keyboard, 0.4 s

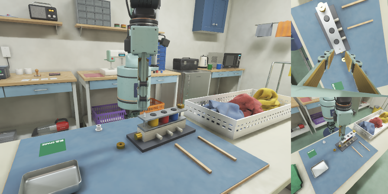R -7 176 544, 0 100 0, 7 0 -100, 45. Base. Camera 354, 1 29 96, 100 -3 0

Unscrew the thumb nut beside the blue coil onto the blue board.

> d89 r8 w57 e29
